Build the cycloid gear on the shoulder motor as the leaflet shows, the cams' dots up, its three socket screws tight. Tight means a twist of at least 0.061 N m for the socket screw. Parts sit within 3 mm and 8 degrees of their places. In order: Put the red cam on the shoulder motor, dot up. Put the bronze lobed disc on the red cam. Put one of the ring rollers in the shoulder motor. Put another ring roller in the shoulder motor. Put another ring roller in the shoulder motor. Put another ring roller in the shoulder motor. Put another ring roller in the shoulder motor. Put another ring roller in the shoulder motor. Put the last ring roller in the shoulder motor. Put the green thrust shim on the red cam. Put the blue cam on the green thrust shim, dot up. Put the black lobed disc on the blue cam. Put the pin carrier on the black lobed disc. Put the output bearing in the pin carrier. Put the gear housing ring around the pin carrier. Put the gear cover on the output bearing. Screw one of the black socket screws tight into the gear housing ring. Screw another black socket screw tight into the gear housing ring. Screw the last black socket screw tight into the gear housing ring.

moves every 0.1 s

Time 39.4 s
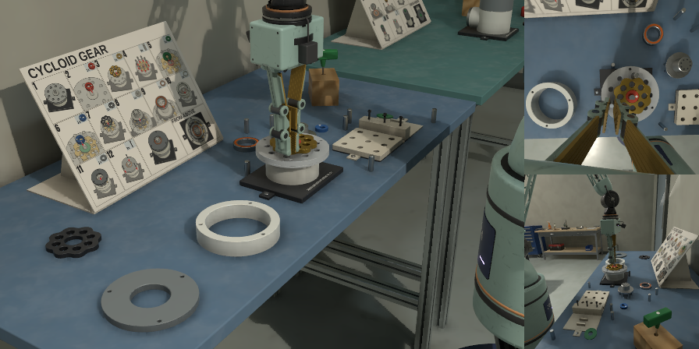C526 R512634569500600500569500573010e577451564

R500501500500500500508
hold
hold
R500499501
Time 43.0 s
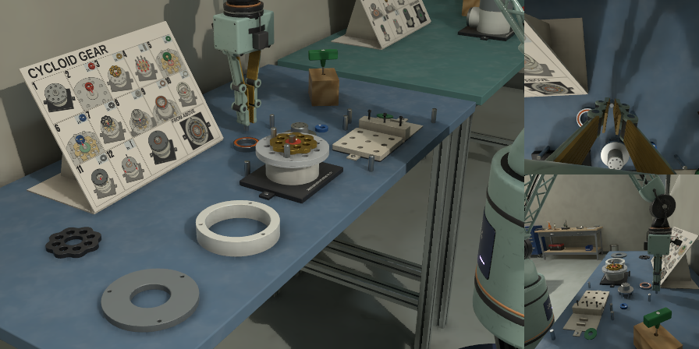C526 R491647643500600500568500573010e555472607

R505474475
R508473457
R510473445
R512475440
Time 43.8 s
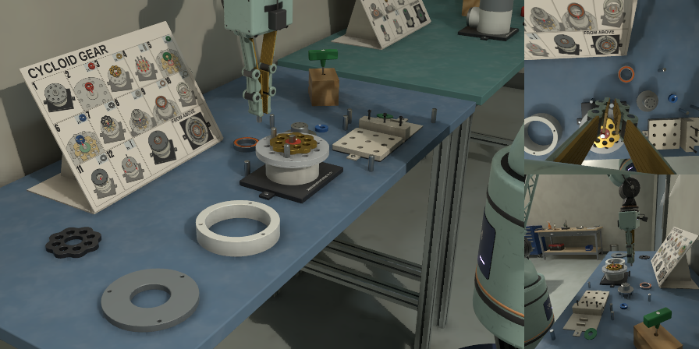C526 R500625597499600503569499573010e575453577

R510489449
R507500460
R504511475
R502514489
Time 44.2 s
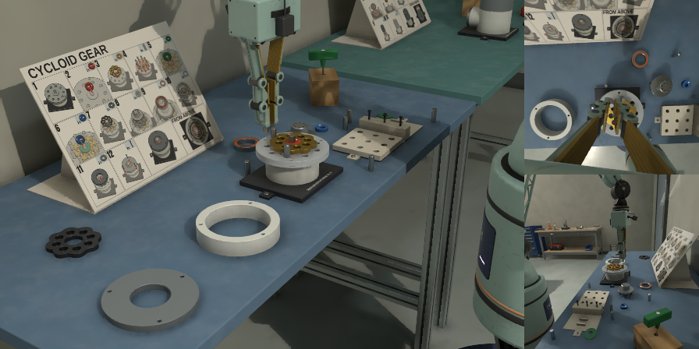C526 R502626582500600501568499573010e579451569

R500510498
R500504501
hold
R500500500
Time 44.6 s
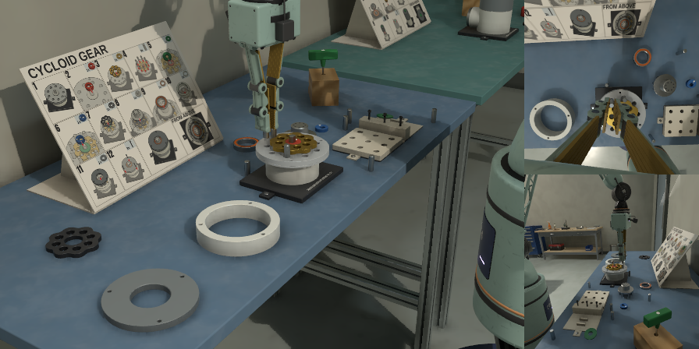C526 R502628582500600499569500573010e576452570

hold
R500505500
R500510500
R500512500
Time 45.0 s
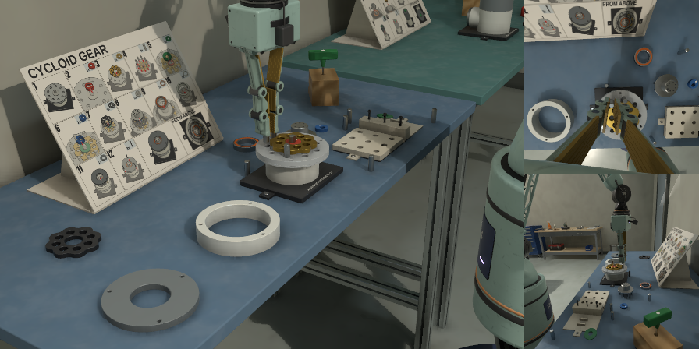C526 R503630582501600500568500573010e575453570

R500512500
R500511500
R500508500
R500504500
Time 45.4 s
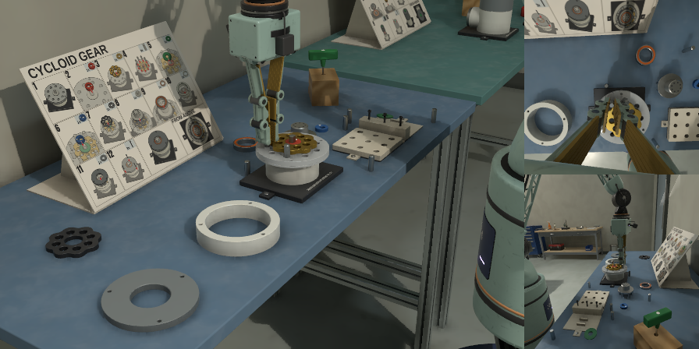C526 R503634582500600500569500573010e571455570

hold
hold
R500500500
hold
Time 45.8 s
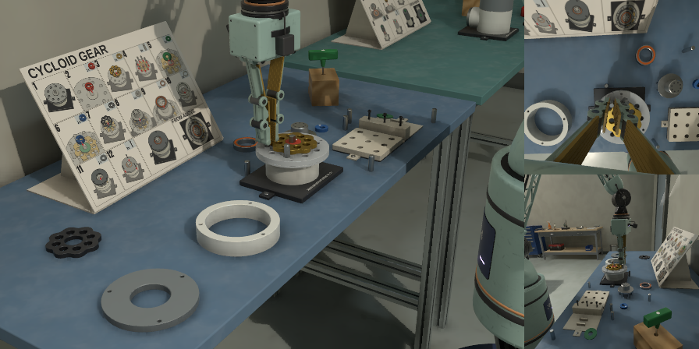C526 R503634582500600500568500573010e571455570

hold
hold
R500500500500500500510
R500500500500500500508
hold
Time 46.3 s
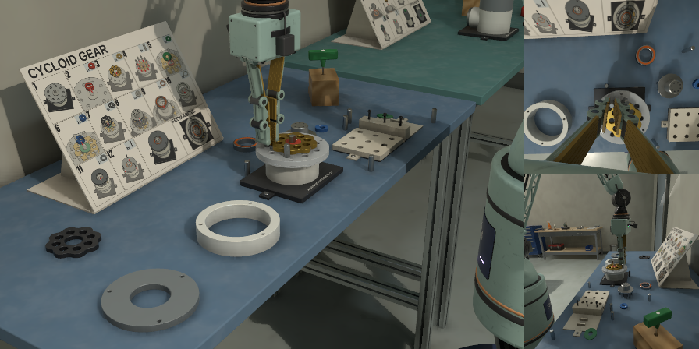C526 R503634582500600500568500573016e571455570

hold
hold
hold
R499497500500500500511
R496488501500499500500
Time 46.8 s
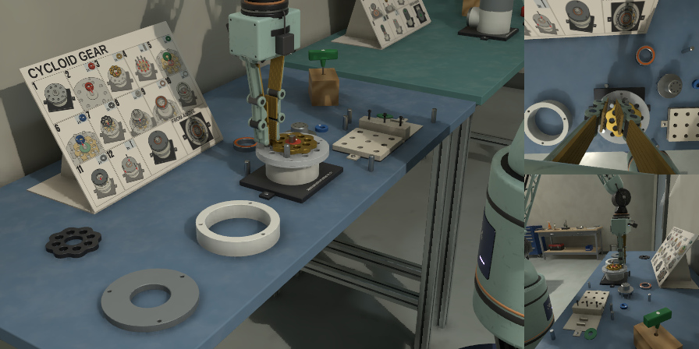C526 R502633582500600500568500573019e572454570

R491482503500493500500
R487486504500480500500
R483495504500470500500
R480504505500465500500
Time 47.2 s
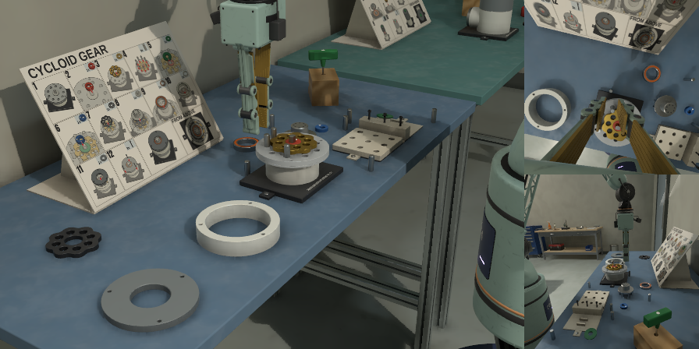C526 R496628584500600500540500591030e573454570

R481513505500468500500
R486526504500480500500
R492531502501491501500
R495528501
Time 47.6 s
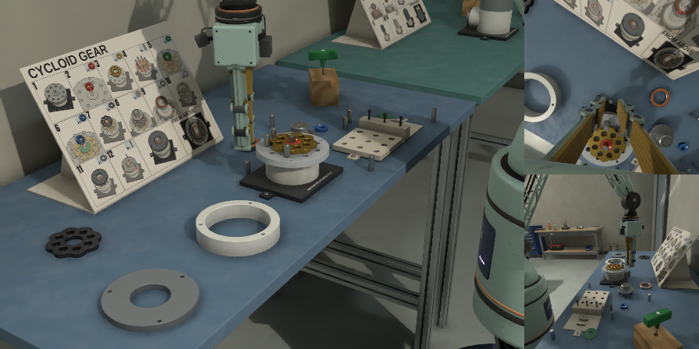C526 R491639585501600500514500599030e561460573

R499517500
R500508500
R501501500500500501500
hold
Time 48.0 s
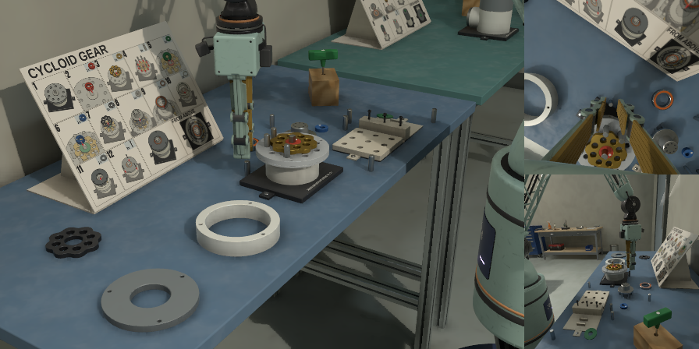C526 R490642585500600500514500599030e558462573

hold
R501510499
R502518499
R501519499
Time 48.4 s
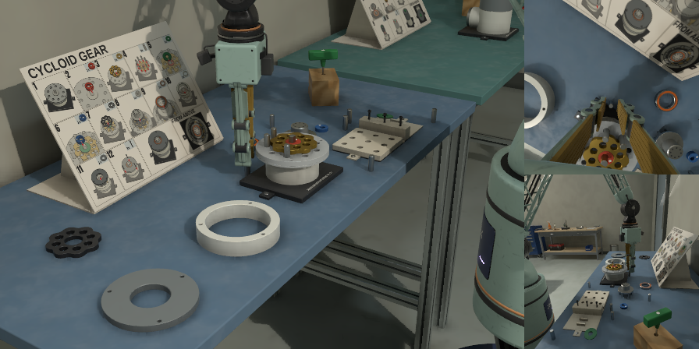C526 R491648585500600500514500599030e555464573

R501514499500500500470
R499508500
hold
hold
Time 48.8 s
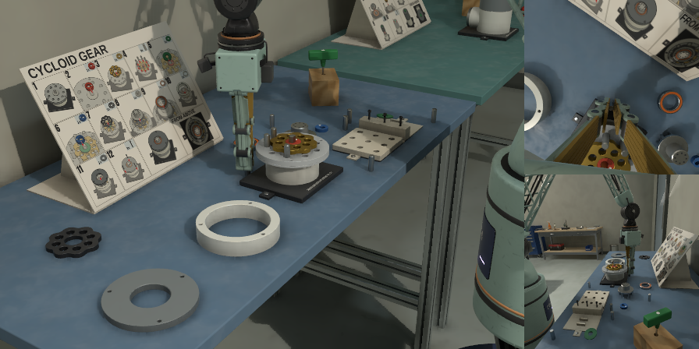C526 R491650585500600500514500599011e552466574

hold
hold
R501498500
R500489500
R500476500
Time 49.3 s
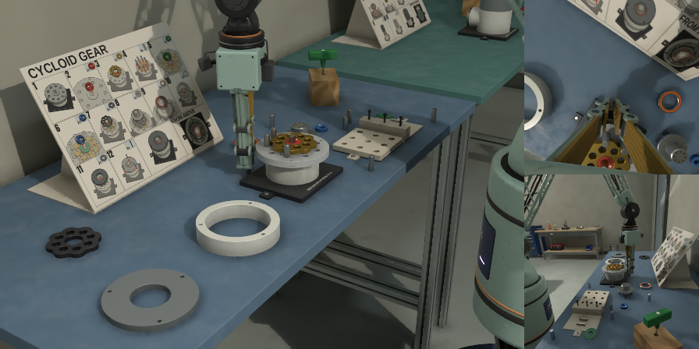C526 R491649585500600500514500599010e554465574

R500459500
R501447499
R508442493
R516449486
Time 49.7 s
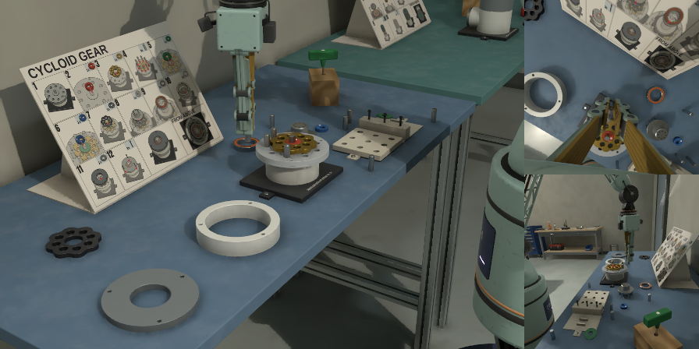C526 R492627584499600500514500599010e571455570

R524475479
R528503476
R522517481
R513516489
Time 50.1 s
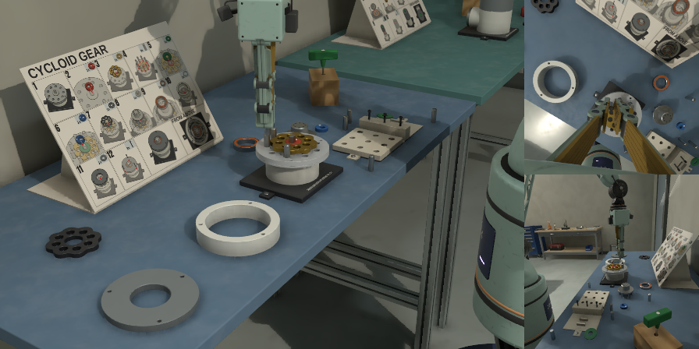C526 R503624575499600502514499599010e580450565

R505514496
R501513499
R501514500
R500515500
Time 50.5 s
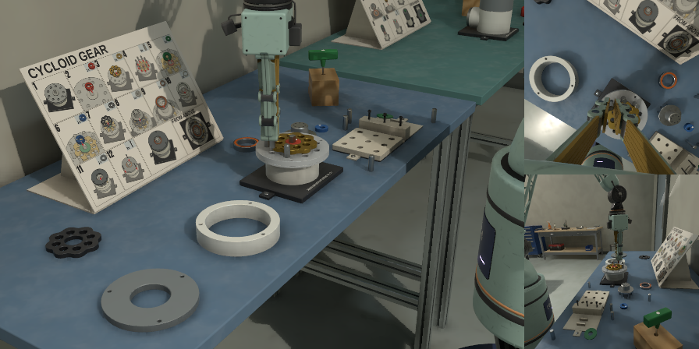C526 R504630574501600500514500599010e575452566

R500513500
R500510500
R501506500
hold
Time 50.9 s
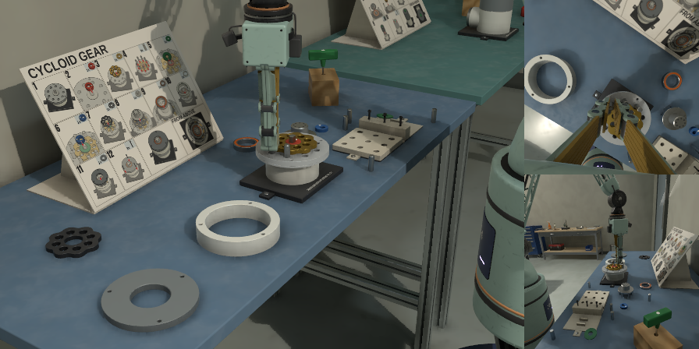C526 R504634574500600500514500599010e572454566

hold
R500500500500500500510
R500500500500500500508
hold
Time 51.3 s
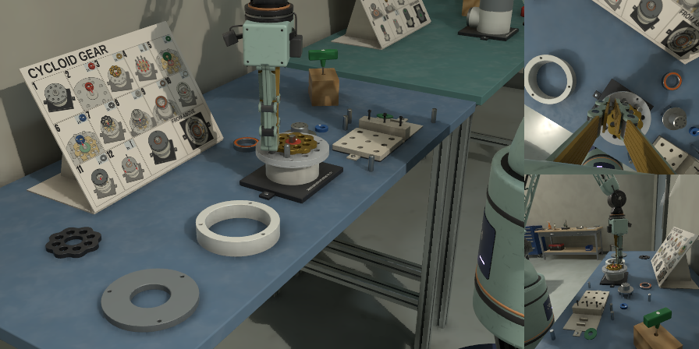C526 R504634574499600500514500599014e572454566

R500501500
R500496501
R500486502
R501476511500500500511
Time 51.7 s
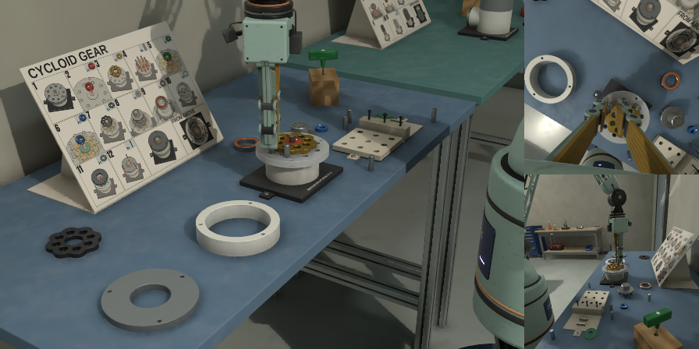C526 R504632574500600500514500599019e575453566

R501472527
R501482545
R501501556
R500515562
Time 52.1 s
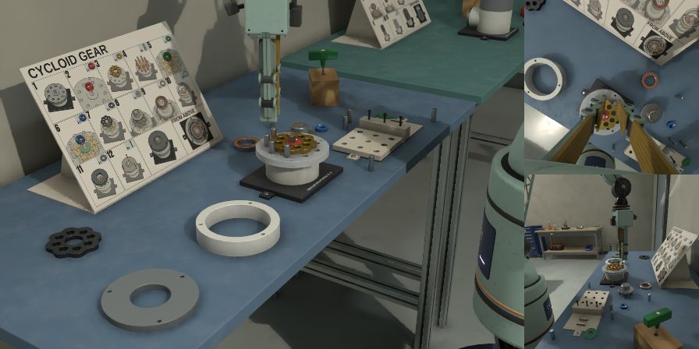C526 R504625591499600499514501599030e580451573

R501519564
R501519563
R502520563
R502520563
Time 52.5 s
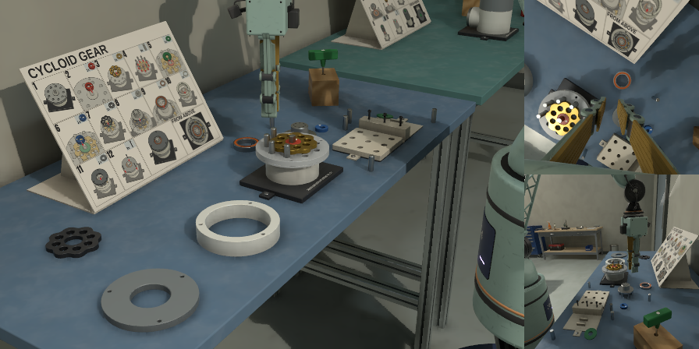C526 R505633619500600497514503599030e573457590

R502519562
R502517556
R502515548
R501511537
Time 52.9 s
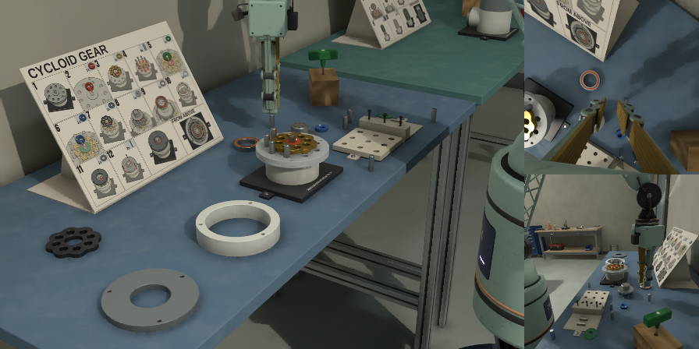C526 R505640643500600497514503599030e568463605

R501508526
R500505515
hold
hold
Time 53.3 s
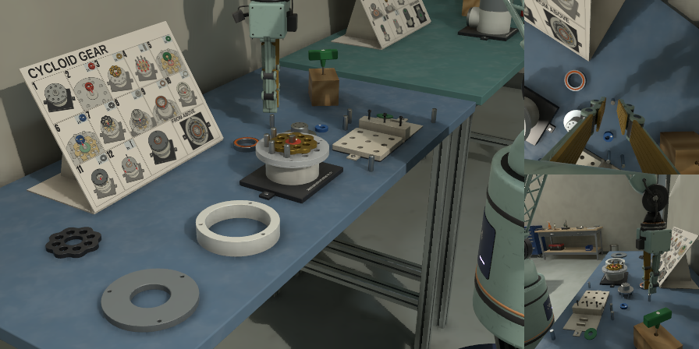C526 R505643650500600499514501599030e566466609

hold
hold
R501509502
R502518503
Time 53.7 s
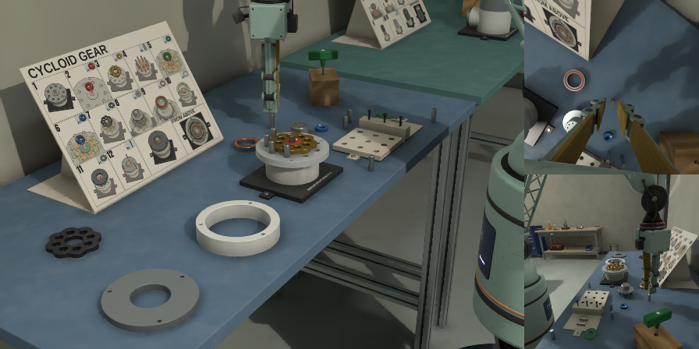C526 R505644650500600500514500599030e566466609

R501520503
R500514501500500500470
R500507500
hold
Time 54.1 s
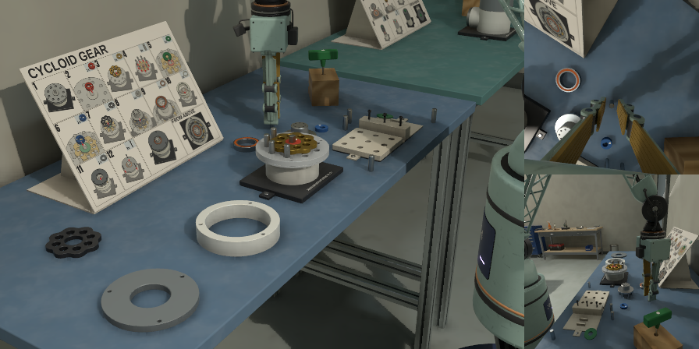C526 R506651651500600500514500599028e562470612

hold
hold
hold
R500499499
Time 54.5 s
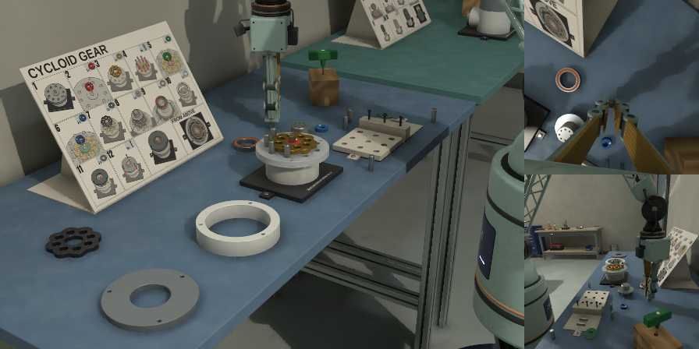C526 R506650651500600500514500599010e562469612

R501494494
R502488486
R504483471
R506480457
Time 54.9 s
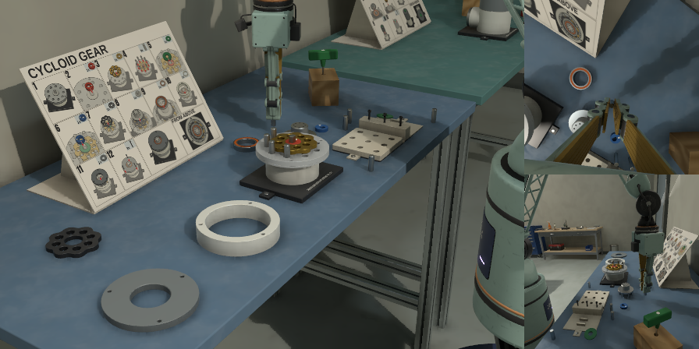C526 R507645642499600501514499599010e565465607

R507477448
R508476446
R508476445
R508475445
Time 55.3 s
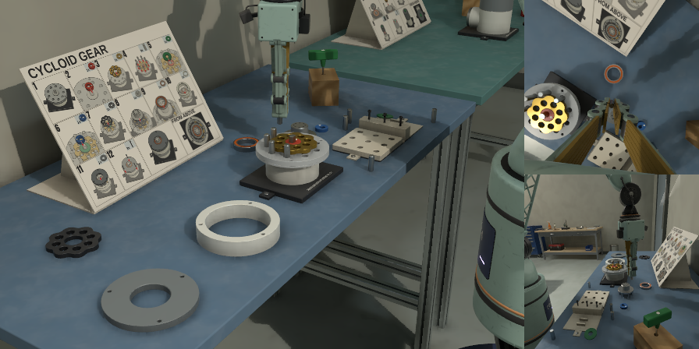C526 R510634618499600503514497599010e574456589

R508476446
R507478450
R506483458
R505488467
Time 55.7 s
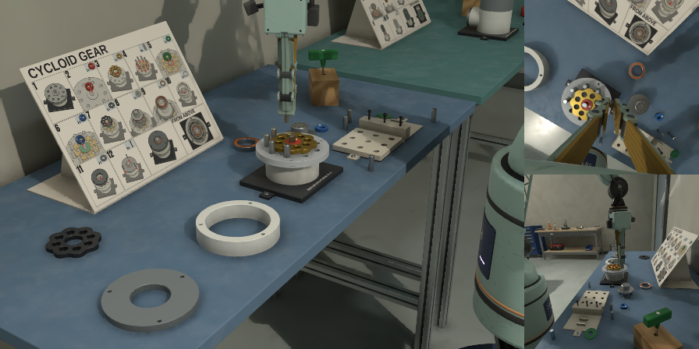C526 R514625598499600503514498599010e585449576

R503498481
R501508493
R499513499
R499512500
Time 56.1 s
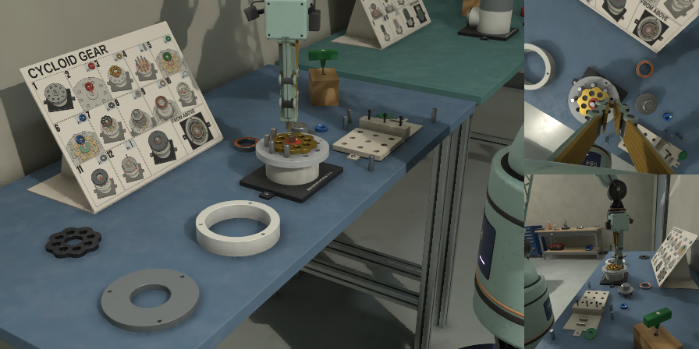C526 R514628594500600500514500599010e583450575

R500513500
R500513500
R500512501
R500509500
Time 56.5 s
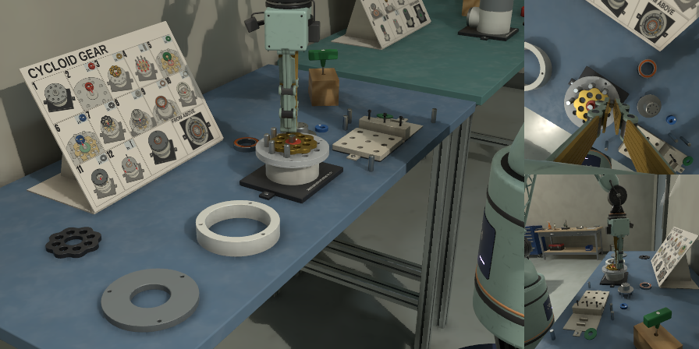C526 R514634594500600500514500599010e579452576

R500505500
hold
hold
R500500500
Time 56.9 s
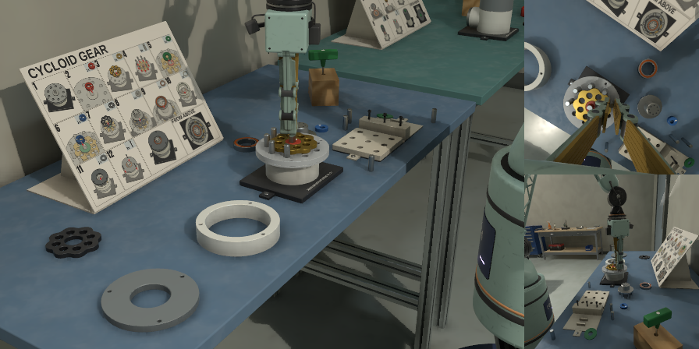C526 R514634594500600500514500599010e578452576

hold
hold
hold
R500500500500500500510
R500500500500500500508
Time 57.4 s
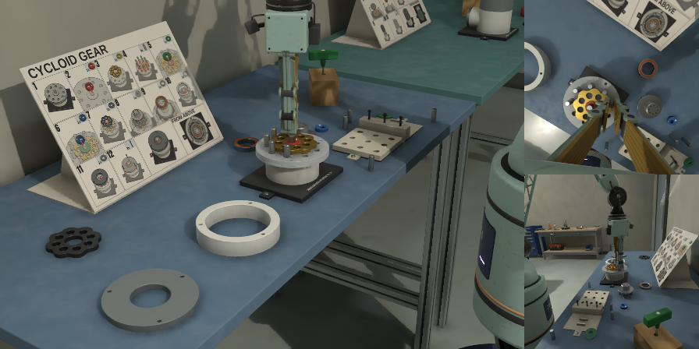C526 R514634594500600500514500599013e578452576

hold
hold
R501497500
R501488502
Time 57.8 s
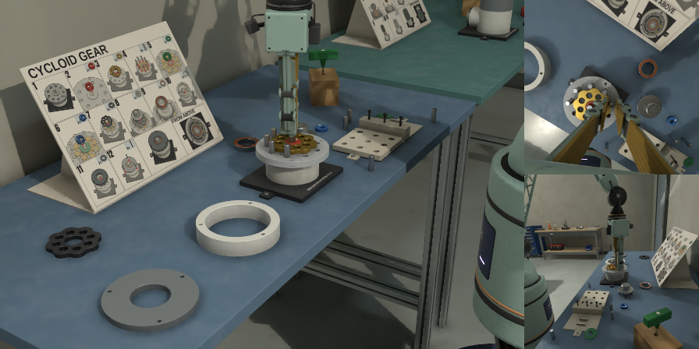C526 R514634594500600500514500599019e578452576

R506481509500501500511
R516483524500502500500
R525492538500504500500
R531505547500505499500
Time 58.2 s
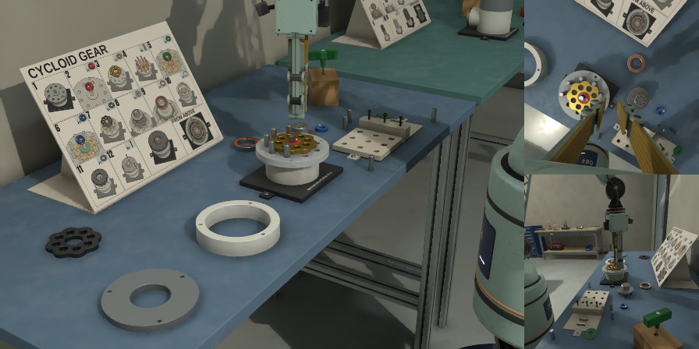C526 R521627604499600499517501598030e588449579

R534515551501505499500
R535519553501505499500
R536519551502505499500
R535519551503505498500
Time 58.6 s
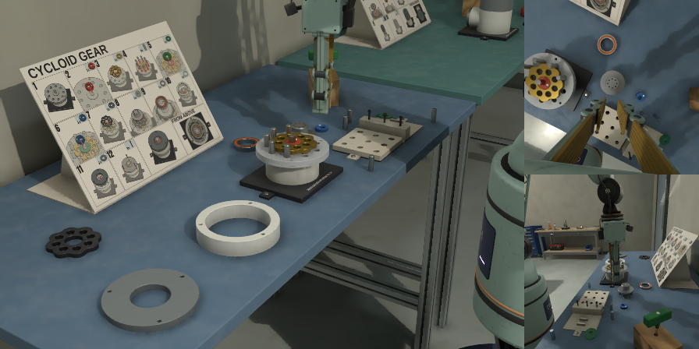C526 R535635626499600497525503597030e589451593

R532517547503504498500
R528516541503504498500
R522512532
R516508522503502498500
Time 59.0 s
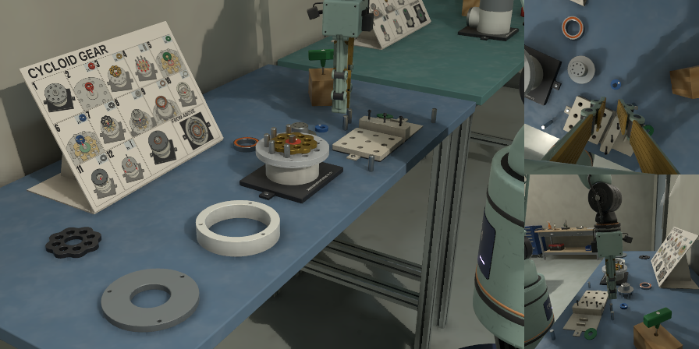C526 R547641644498600497530503595030e591454606

R510505513
R504503506
hold
hold
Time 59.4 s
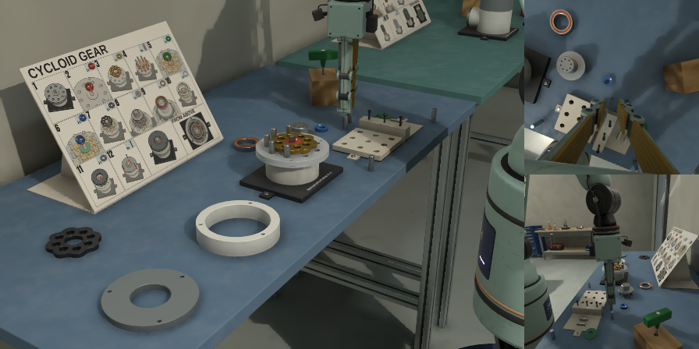C526 R550642648499600499531501595030e591455608

hold
R500509500
R500518499
R500520500
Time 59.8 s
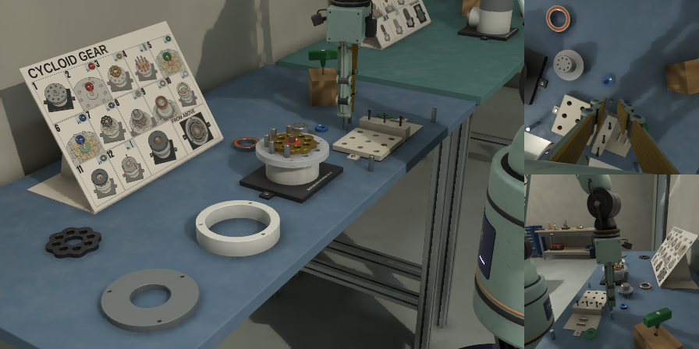C526 R550646648500600500531500595030e588456610

R500514500501500500470
R500507500
hold
hold
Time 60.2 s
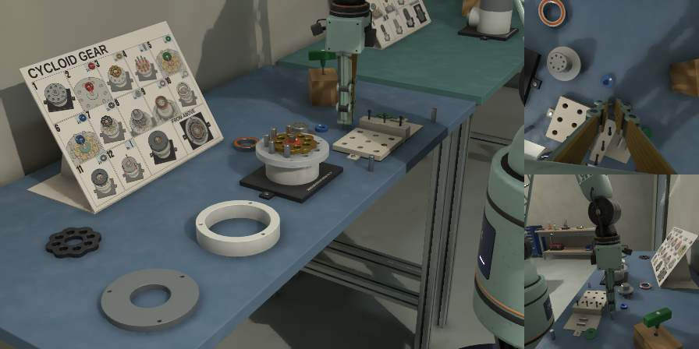C526 R550650648500600500531500595011e585458613

hold
hold
R500499499
R498494493
R495489484
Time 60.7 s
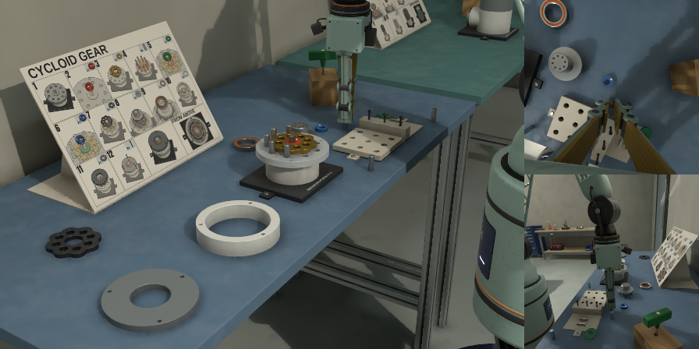C526 R549649646500600500531500595010e585458611

R490484469
R486481456
R483479446
R482479443
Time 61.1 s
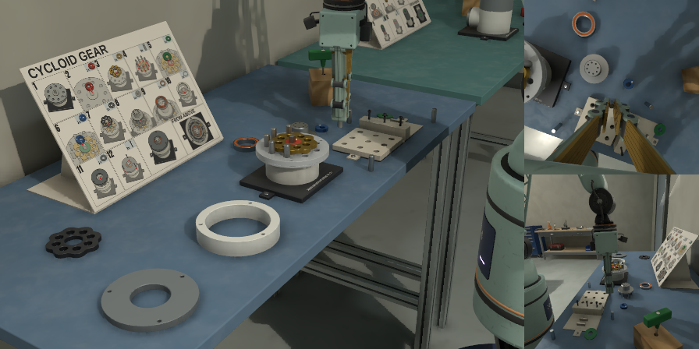C526 R544641629500600503531497595010e588452595

R483479443
R483479444
R483479445
R482479445
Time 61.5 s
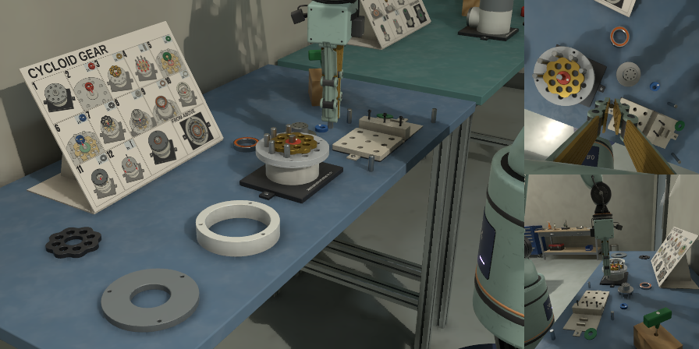C526 R536632604501600504531496595010e593447578

R483480445
R484481447
R486485454
R488492463
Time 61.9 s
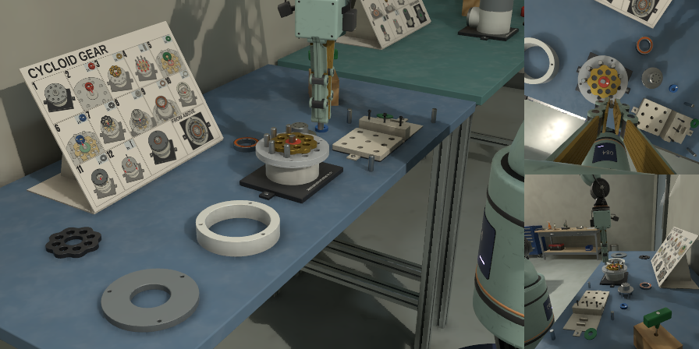C526 R529623582500600504531496595010e598444566

R493503478
R497512492
R499516499
R500514500
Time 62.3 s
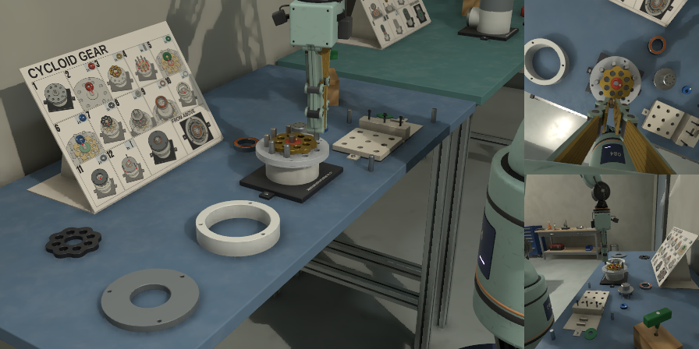C526 R527627576501600500531499595010e594446566

R500513500
R500514500
R500513500
R501510500
